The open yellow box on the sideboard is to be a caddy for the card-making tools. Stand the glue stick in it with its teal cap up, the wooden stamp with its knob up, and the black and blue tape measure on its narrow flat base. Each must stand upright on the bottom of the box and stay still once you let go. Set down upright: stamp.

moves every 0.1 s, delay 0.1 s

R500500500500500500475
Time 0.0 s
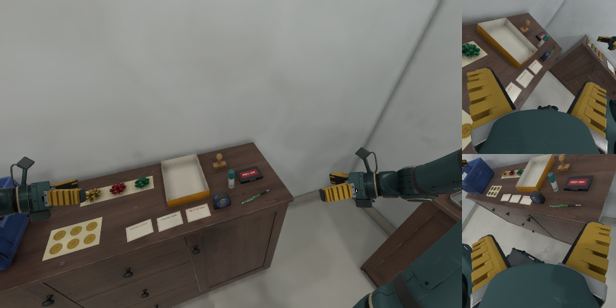C540 R565608349422549539557532576087e578519282 L396604342573537557568459439087e395532259

R493503505
R481509513500501498500
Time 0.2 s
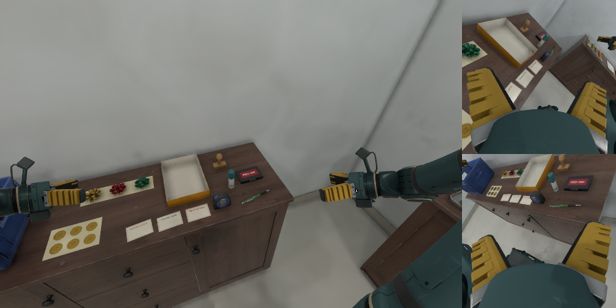C540 R565608350422549539558531575087e578519282 L396604342573537557568459439087e395532259

R469515520500503496500
R462518525500506493500
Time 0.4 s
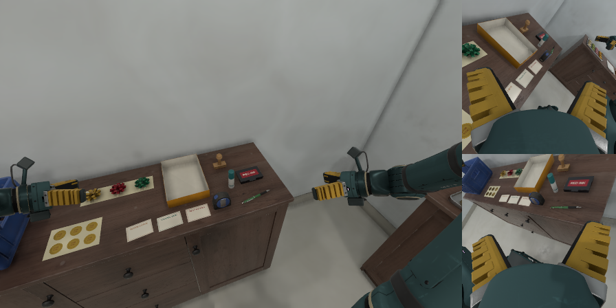C540 R560610353423550540559530575081e579520284 L396604342573537557568459439087e395532259

R458519527499508491500
R458520528499508490500
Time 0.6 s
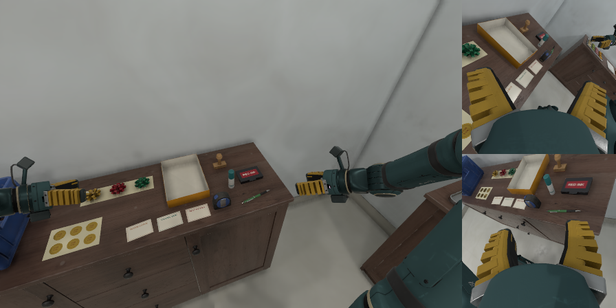C540 R552614359428554543564527572063e578521286 L396604342573537557568459439087e395532259

R458520528500508490500
R457520529500508490500
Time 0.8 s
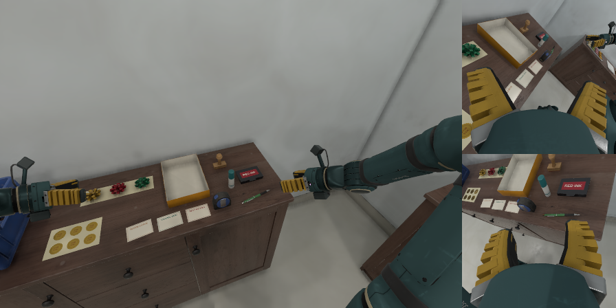C540 R543619365434559546569523568063e577522290 L396604342573537557568459439087e395532259

R461518526500508491500
R465516523500507492500
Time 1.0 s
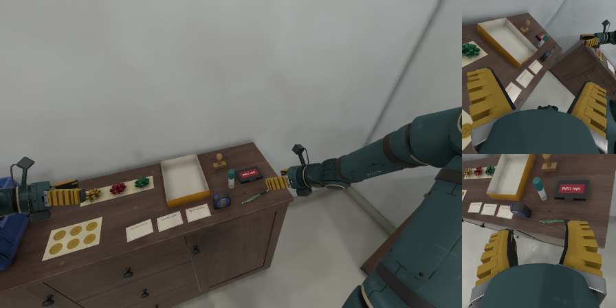C540 R534623371441563550574519565063e576524295 L396604342573537557568459439087e395532259

R468515521500506492500e485509526
R470514520500506492500e473505527
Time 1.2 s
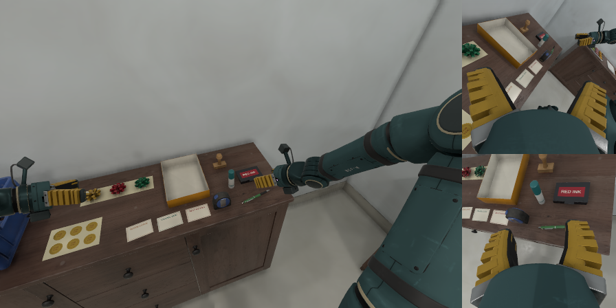C540 R526626375447566552578515561063e575527301 L396604342573537557568459439087e395532259

R470514519499506493500e463502527
R472514520499505493500
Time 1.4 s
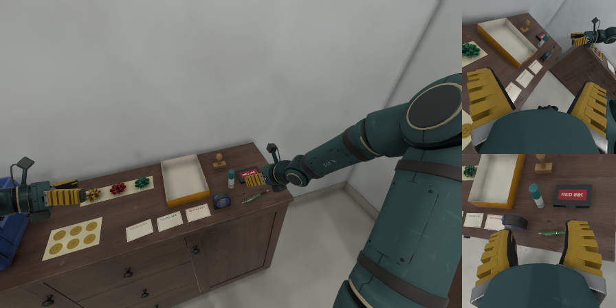C540 R520629379453569554581510558063e570528307 L396604342573537557568459439087e395532259

R471516522500505493500
R471518523501506492500
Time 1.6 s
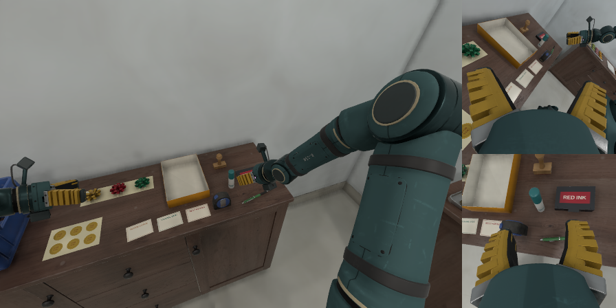C540 R514633384458572555583507555063e562529312 L396604342573537557568459439087e395532259

R474520523501506493500
R479520522e453513519
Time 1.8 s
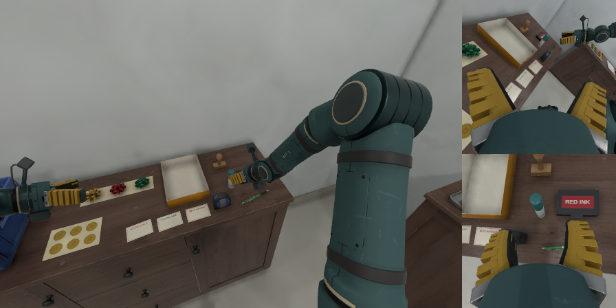C540 R507637388464574557586502552063e550530318 L396604342573537557568459439087e395532259

R489515515500502498500
R496506506
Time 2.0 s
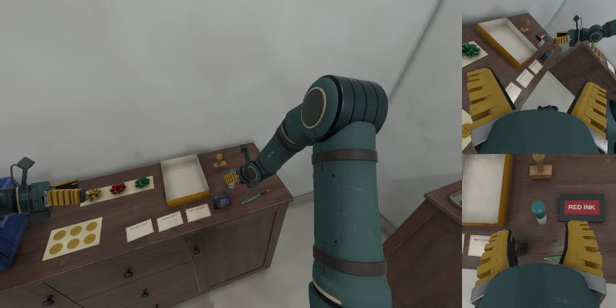C540 R504641392466575557587501550063e540533322 L396604342573537557568459439087e395532259

hold
R500500500
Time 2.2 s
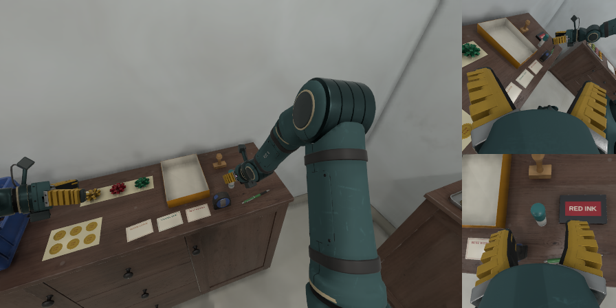C540 R503642393467575558587500549063e537534323 L396604342573537557568459439087e395532259

hold
R498508506
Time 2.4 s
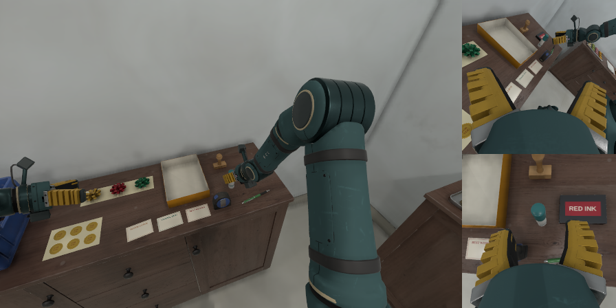C540 R503642393467575558587500549063e536534323 L396604342573537557568459439087e395532259

R494518513e485516513
R491525519e477522517
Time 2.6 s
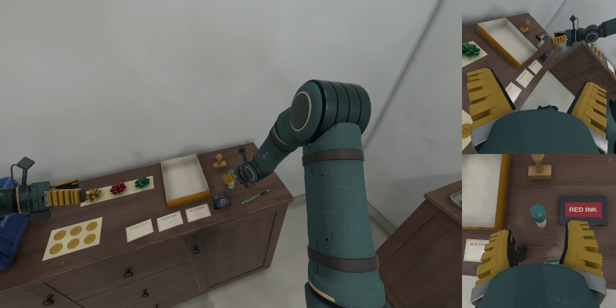C540 R502644395467575558587500549063e536535324 L396604342573537557568459439087e395532259

R490525520e480524517
R492521516
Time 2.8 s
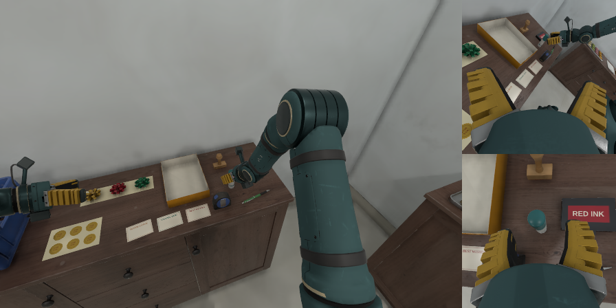C540 R500650399467575557587500550063e531540328 L396604342573537557568459439087e395532259

R494515511500500500460
R496509507500500500460
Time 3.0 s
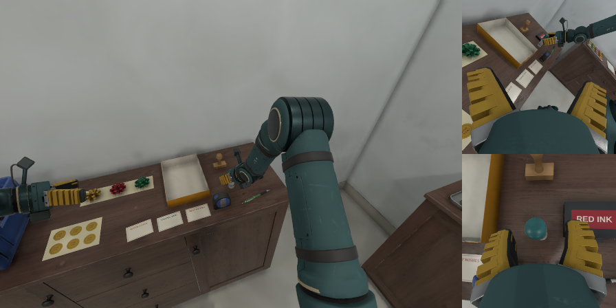C540 R499654402467575557587500550063e528545331 L396604342573537557568459439087e395532259

R498504504500500500460
hold
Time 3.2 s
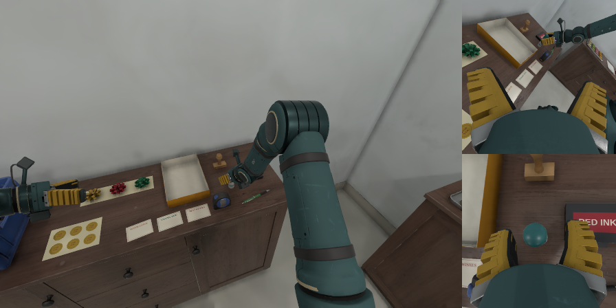C540 R498655404467575557587500550063e527547332 L396604342573537557568459439087e395532259

R500500500501500500460
R500500500501500500465
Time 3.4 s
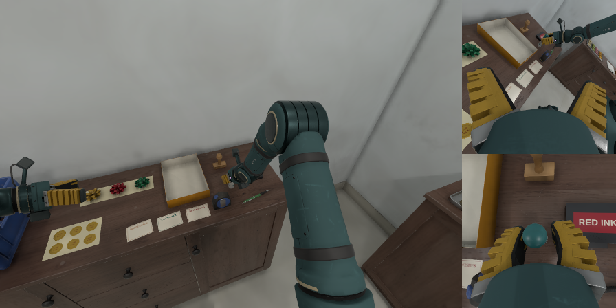C540 R498655404467575557587500550026e527547333 L396604342573537557568459439087e395532259

R500500500500500500500
hold
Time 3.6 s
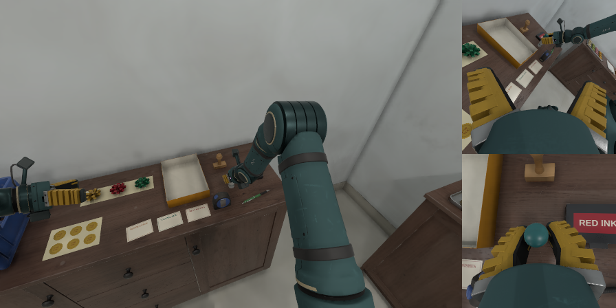C540 R498655404467575558587500550022e527547333 L396604342573537557568459439087e395532259

hold
hold
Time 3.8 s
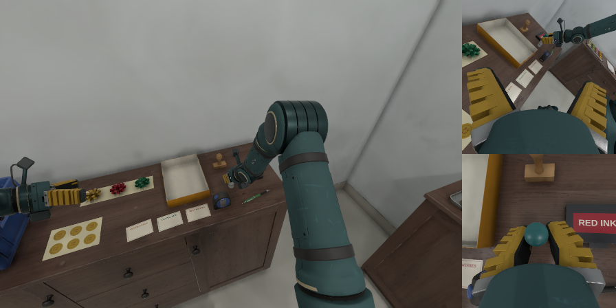C540 R498655404467575558587500550020e527547333 L396604342573537557568459439087e395532259

R498488500
R493473499
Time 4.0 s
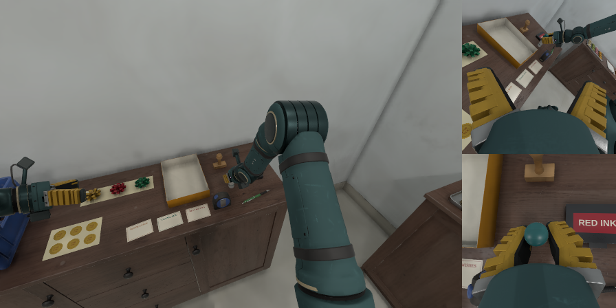C540 R498655404467575558587500549020e527547333 L396604342573537557568459439087e395532259

R481462495
R470461492e482474478
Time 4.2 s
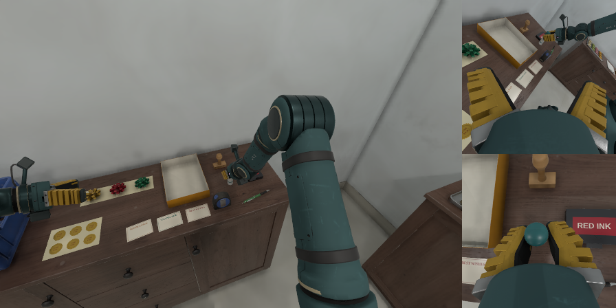C540 R496648403467575558587500549020e528543330 L396604342573537557568459439087e395532259

R459465491e469478476
R452472489e461484476
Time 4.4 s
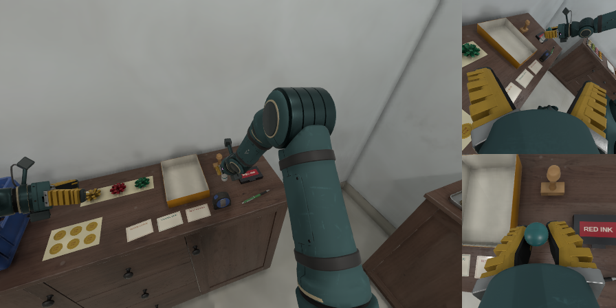C540 R488639402467575558587500550020e525538326 L396604342573537557568459439087e395532259

R450484488e455492479
R449495488
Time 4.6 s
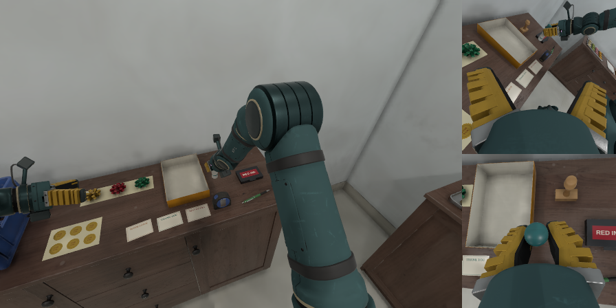C540 R478634399467575558587500550020e517534321 L396604342573537557568459439087e395532259

R461516492
R475535495500501500500e452526497
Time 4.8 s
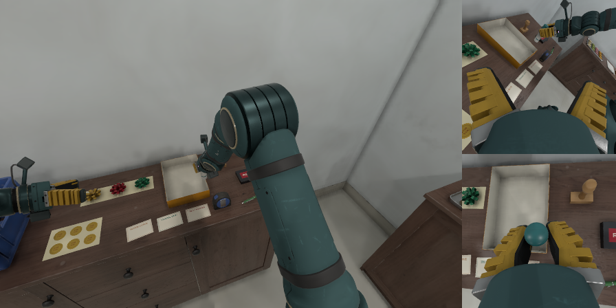C540 R467635396467575558587500550020e507534317 L396604342573537557568459439087e395532259

R490539498e461528501
R497531499e476523503
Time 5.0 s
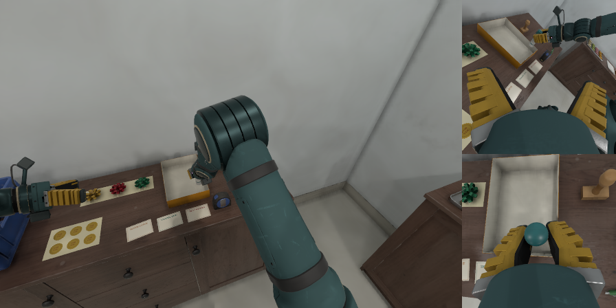C540 R463643395467575558587500549020e497539316 L396604342573537557568459439087e395532259

R500518499e489513503
hold
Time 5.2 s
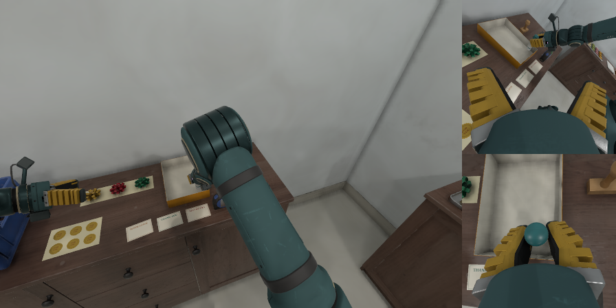C540 R463649395468575558587500549020e492544317 L396604342573537557568459439087e395532259

hold
hold
R500505500
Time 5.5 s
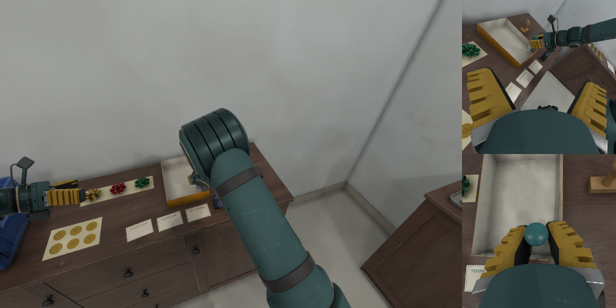C540 R463649395468575558587500549020e491545317 L396604342573537557568459439087e395532259

R500510500
R500511500
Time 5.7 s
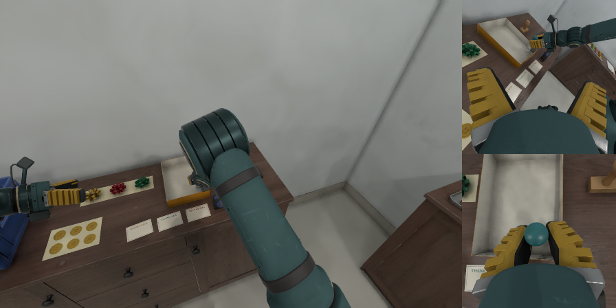C540 R463650395468575558587500549020e490546318 L396604342573537557568459439087e395532259

R500509500
R501506500
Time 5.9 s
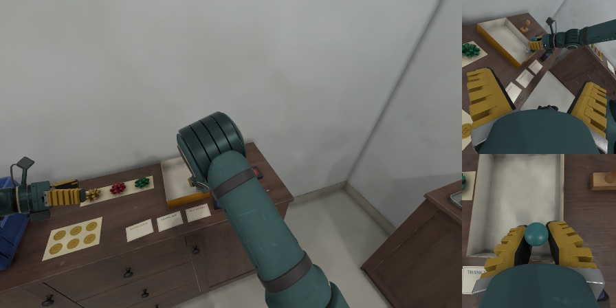C540 R463653395468575558587500549020e489548318 L396604342573537557568459439087e395532259

R501505500500500500535
hold
